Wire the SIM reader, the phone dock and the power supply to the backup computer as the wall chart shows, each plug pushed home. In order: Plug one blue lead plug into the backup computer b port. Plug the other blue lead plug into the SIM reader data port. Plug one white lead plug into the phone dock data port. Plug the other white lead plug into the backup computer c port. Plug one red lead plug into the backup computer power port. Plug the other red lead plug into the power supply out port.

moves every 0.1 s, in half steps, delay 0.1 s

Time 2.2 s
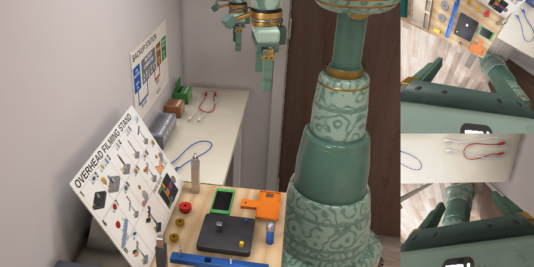C528 R530641688501600501498499600110e599573701 L533602503501600500498500600110e603534514

hold
Re495500518
Re490496545
Re483492562
Re476488567
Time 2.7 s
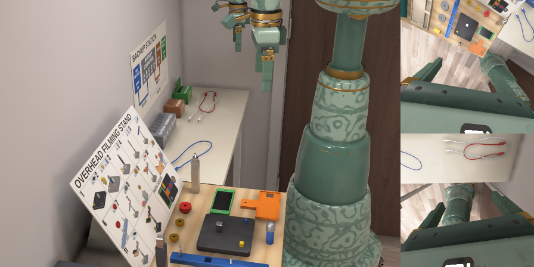C528 R529641688500600501498499600110e598573705 L533603503501600500498500600110e603534514

R502500500e472484567
Re469480564
Re465476562 L502498500
Re462472557
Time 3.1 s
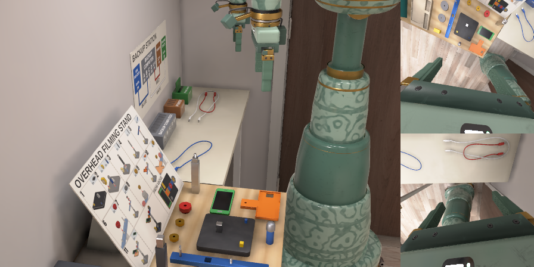C528 R529641688500600501498499600110e593570718 L533603503501600500498500600110e603534514

R502498500e458468553
Re457464546
R502496498498500498460e458464538 L500498502500500500460
R502502498500500500460 L500498502500500500460
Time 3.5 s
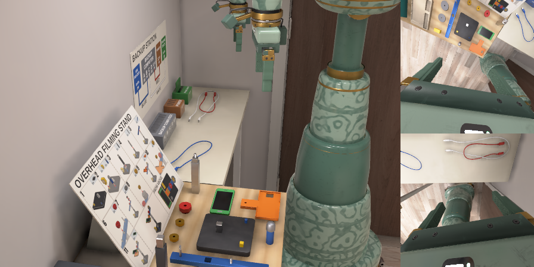C528 R530640687500600501498499600110e586565727 L534603503501600500498500600110e603534514

R502502500500500500460 L499498504500500500460
L502498500500500500460
R500498500500500500460 L502500500500500500464
R500498500500500500460
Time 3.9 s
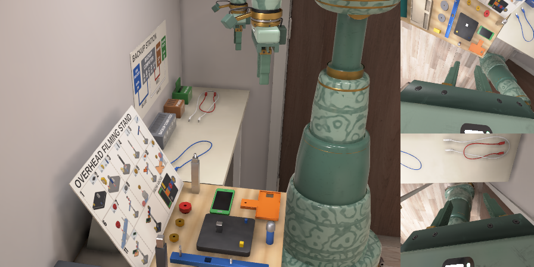C528 R530641687500600501498499600062e586565727 L534602503501600500498500600029e603534514

R500500500500500500467
L500498500
hold
B503504503
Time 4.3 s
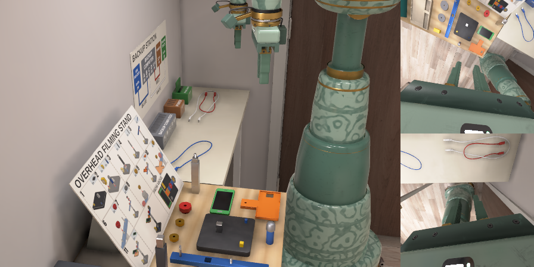C528 R530641687500600501498499600028e586565727 L533602503501600500498500600029e603534514

B508510507
B514516512
B519521516
B523526520
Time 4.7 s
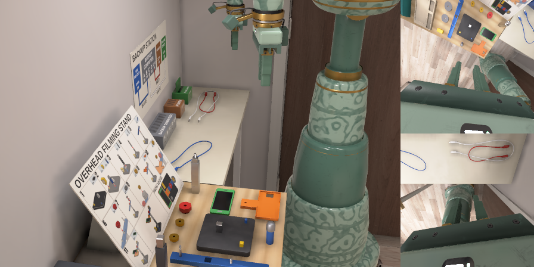C528 R525641681500600501495499600028e582565722 L534602497500600500495500600029e603534510

B526530523
B528532525
R502498500 B529533526
B528533525
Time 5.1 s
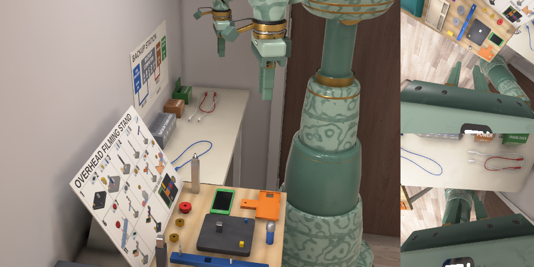C528 R512641661500600501489499599028e566565708 L533602478501600500488500599029e601534497

B526531524
B524528521
B521523518
B516518513
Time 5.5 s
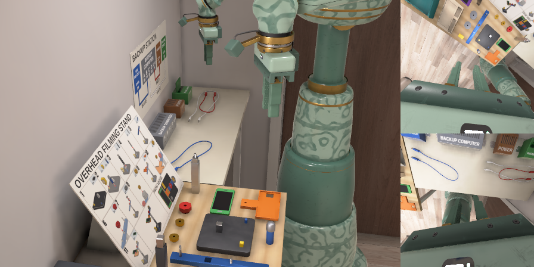C528 R501641641500600502482498598028e552565691 L533603459501600501482499598029e601534482

B510512509
hold
hold
hold
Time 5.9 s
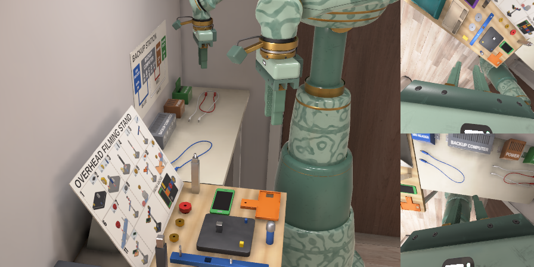C528 R497641634500600502480498598028e546565683 L534603453501600501480499598029e601534476

hold
hold
hold
hold
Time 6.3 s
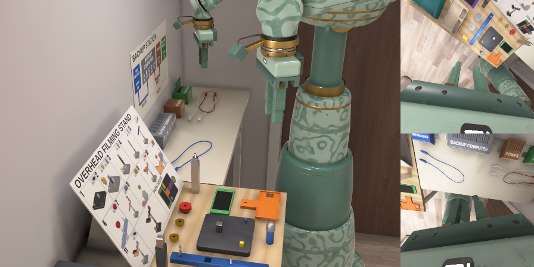C528 R497641634500600501480499598028e546565683 L534602454500600501480500598029e601534476

hold
hold
hold
hold
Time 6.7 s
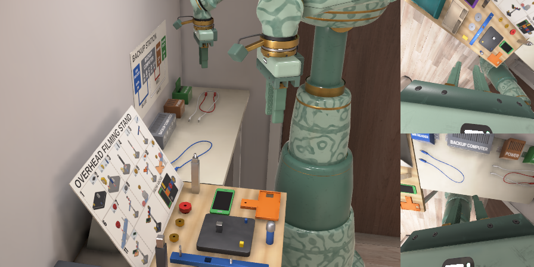C528 R497641634500600501480499598028e546565683 L534602454500600500480500598029e601534476

R496482501 L498496516
R491460505 L497488538
R485430508 L494478570
R480408511 L488470595
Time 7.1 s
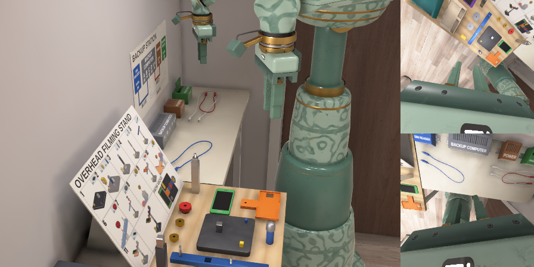C528 R496635635500600501480499598028e545565685 L533601459501600500480500598029e602533476

R476390513498500500500 L486464611
R474382512 L485464617
R474382512 L485462617502500500500
R474388512 L485462619
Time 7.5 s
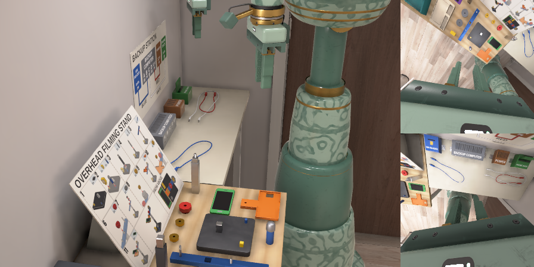C528 R491612637499600500480500598028e541560690 L530594481500600499480501598029e602532475

R478406511 L485462619e462520513
R485432508 L485462619e453526518
R491462505 L485462619
R498484502 L485462619
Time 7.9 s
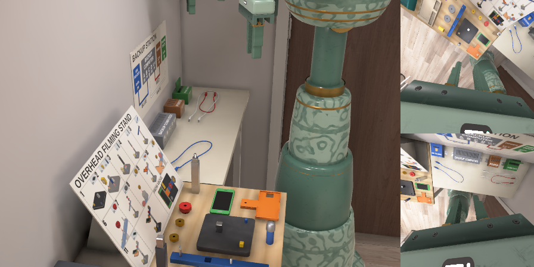C528 R487595639499600500480500598028e533553694 L527586506500600500480500598029e595535478

R500496500 L485464619
L485464617
L486464611e416506538
L487466603e419502541
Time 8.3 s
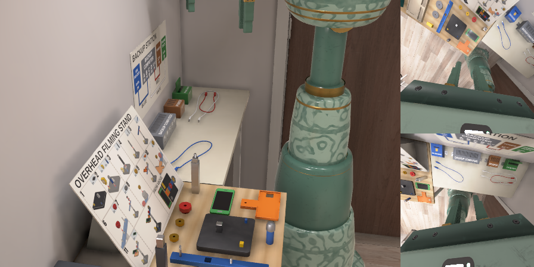C528 R487594639500600500480499598028e532552694 L523579530500600500480500598029e579537483

L491474579
L495484552
L498492526
hold
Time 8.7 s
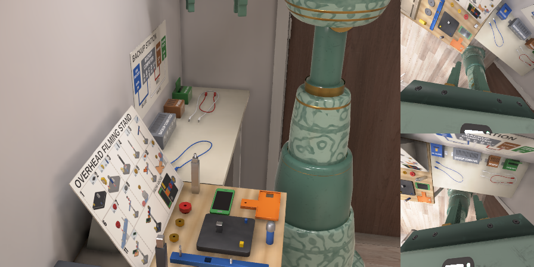C528 R487594639500600500480500598028e532552694 L521574545500600500480500598029e565537490

hold
hold
hold
R500502500 L500502500
R500510500e493498509 L500510500e495492491
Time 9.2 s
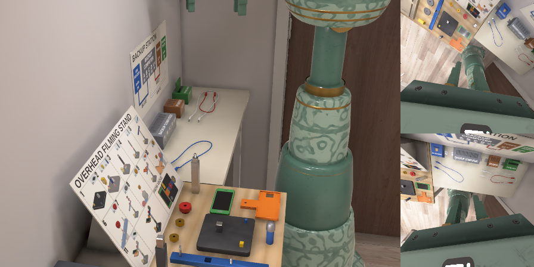C528 R487594639500600500480500598028e532552694 L521574545500600500480500598029e565536490

R502518500e486500516 L502518500e490490484
R502524502e486508516 L500524500e490496484
R500530500e488516512 L500530500e493508489
R500538500e490522511 L500538500e493516491
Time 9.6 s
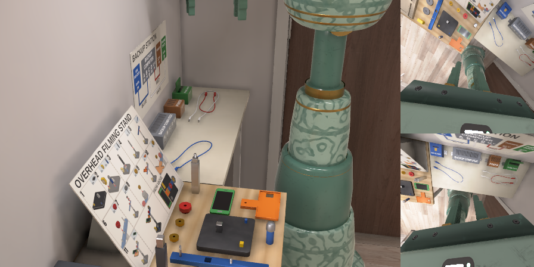C528 R487598639500600501480499598028e530553696 L521578545500600500480500598029e563536488

R500546500e491528509 L502546500e495522491
R502550500e495532507 L502550498e497528493
R502550500e495534505 L502552498e499530494
R500546500e495534505 L502546500e497530495
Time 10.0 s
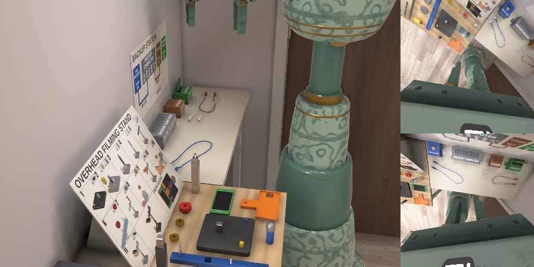C528 R487607639500600501480499598028e529558698 L521587545500600500480500598029e562540486

R500544500e495534505 L500544500e496532497
R500538500e495534505 L500538500e496532497
R502540500e495534505 L502540500e496532497
R502542500e495536503 L502542500e496532497
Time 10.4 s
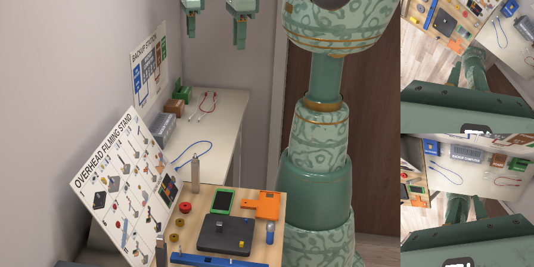C528 R487617639500600500480500598028e527566699 L521597545500600500480500598029e562547485

R500540500e495536503 L500540500e496532497
R500542500e495536503 L500542500e496534497
R500542500e495536503 L500542500e496534497
R500540500e495536503 L502540500e496534497
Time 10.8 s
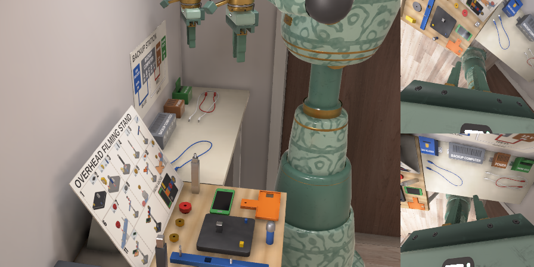C528 R487626639500600500480500598028e527573699 L521605545500600500480500598029e561554485

R502538500e495536503 L502538500e496534497
R502544500e495538503 L502544500e496536497
R502544500e495538503 L500544500e496536497
R500542500e495536503 L500542500e496536497
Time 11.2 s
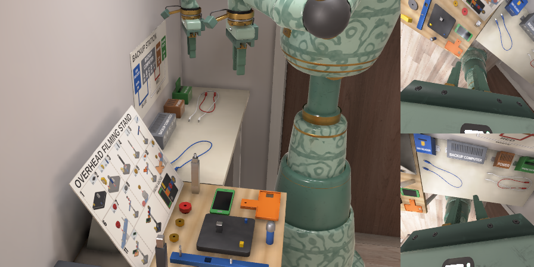C528 R487634639500600500480500598028e526581700 L521614545500600500480500598029e560561484

R500540500e495536503 L500540500e496536497
R500540500e493536503 L500540500e496536497
R502544500e495538503 L500542500e494538497
R500542500e495538503 L502542500e494538497
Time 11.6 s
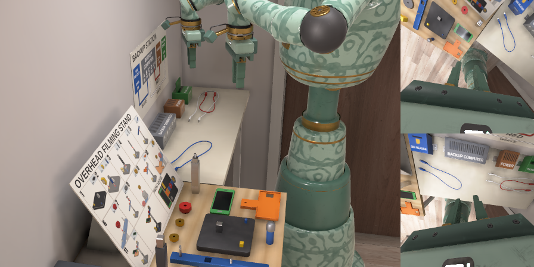C528 R487643639500600500480500598028e525588701 L521623545500600500480500598029e560568484

R500544500e495540503 L502544500e496538497
R500542500e493538503 L502542500e494538497
R502544500500500498500e493540503 L500544500e494538497
R502544500e493540503 L500544500e494538497
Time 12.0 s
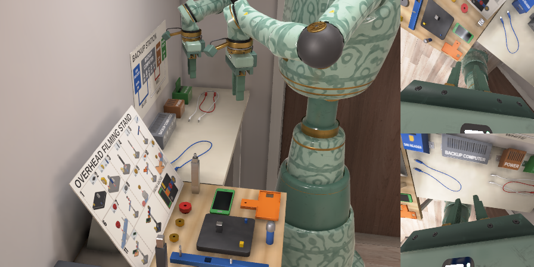C528 R487653639500600500480500598028e523597701 L521632545500600500480500598029e559576483

R500544500e495540503 L500544500e494538497
R500542500e495538503 L502542500e494538497
R502540500e495538505 L502542500e494538497
R502540500e493538505 L502540500e492538497
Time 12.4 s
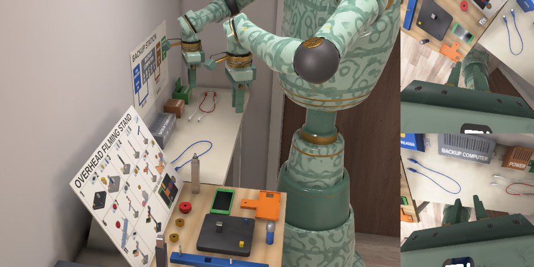C528 R487662639500600500480500598028e522605702 L521641545500600500480500598029e558584483

R500544500e493540505 L500544500e492538497
R500544500e493538505 L500542500e492538497
R500542500e493536505 L500542498e492538497
R500540500e493536505 L500542500e492536497
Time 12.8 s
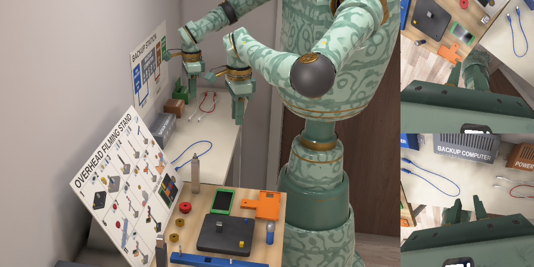C528 R487671639500600500480500598028e521613703 L521651545500600500480500598029e556592482

R502540500e493536505 L502540500e490534497
R502538500e491534507 L502536500e490532497
R500532500e489532507 L500532500e491530495
R500524500e489526507 L500526500e488524496
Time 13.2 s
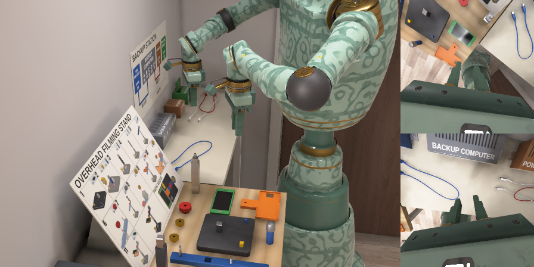C528 R487679639500600500480500598028e519620704 L521659545500600500480500598029e555599481

R500516500e491514505 L502518500e492514497
R502510500e495504503 L502510500e494504499
Re498498502 L502502500
hold
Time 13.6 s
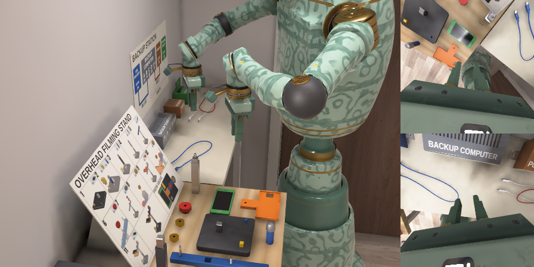C528 R487683639500600500480500598028e517624704 L521663545500600500480500598029e553602480

hold
hold
R496504485500490500495
R490510468502476502500
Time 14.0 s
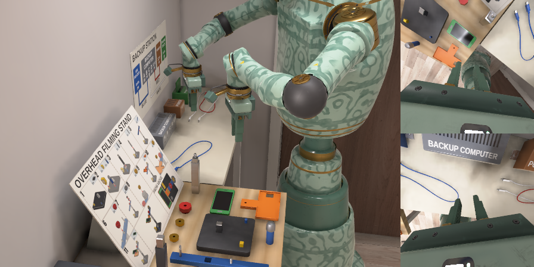C528 R487683639500600500480500598028e517623704 L521663545500600500480500598029e553602480

R482516445504458503500
R475522424504444503500
R469526409504436503500
R467528402505430505500
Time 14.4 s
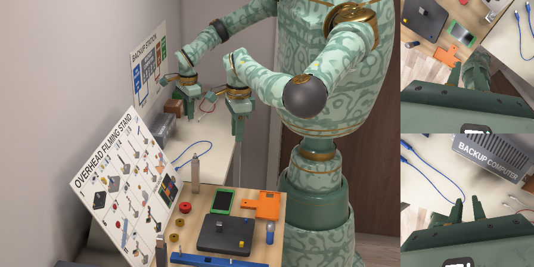C528 R483687626499600502450498586023e512627694 L521663545500600500480500598029e553602480

R468528400503428507500
R468526400503428508500
R467526402503428508500
R469526403501428508500
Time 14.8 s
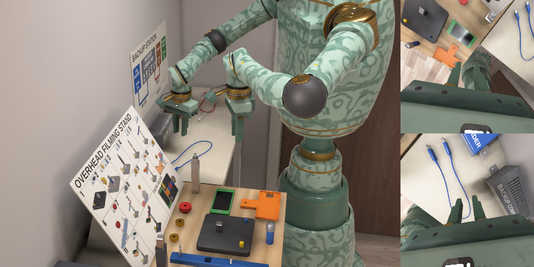C528 R476693606494600504414493550023e508631672 L521663545500600500480500598029e553602480

R469526405499432508500
R470524413499438508500
R477518434499452506500
R486512456499466506500
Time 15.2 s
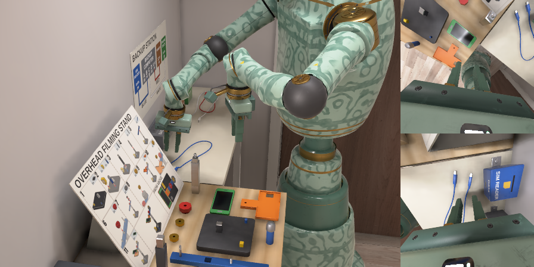C528 R470699587490599501401490506023e508631652 L521663545500600500480500598029e553602480

R491506479
R497500492498494502500
hold
hold
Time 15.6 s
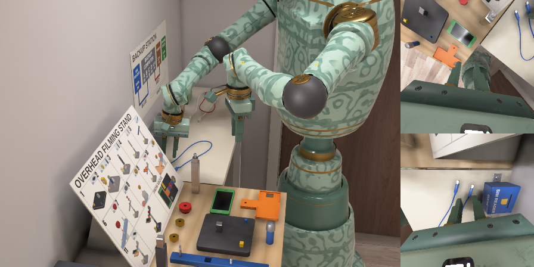C528 R469700583488599499401488495023e509630645 L521663545500600500480500598029e553602480

R499518494500502502500
R498536486
R500540488500502500500
R501534496
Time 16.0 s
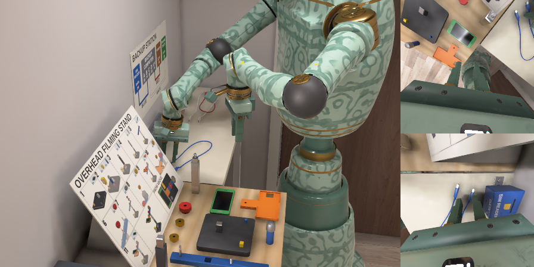C528 R468704581488599499401488496023e510631643 L521663545500600500480500598029e553602480

R500526500
R500518500
R500510500
L500500500
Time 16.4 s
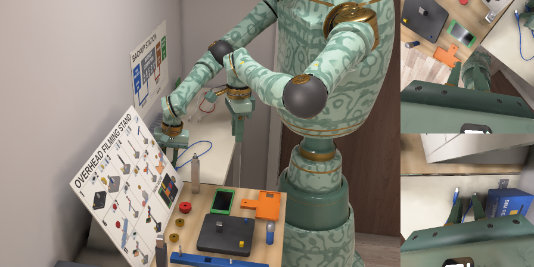C528 R468709581487599499401487496023e512632639 L521663545500600500480500598029e553602480

hold
hold
R495504505500504500500
R487504508500508498500
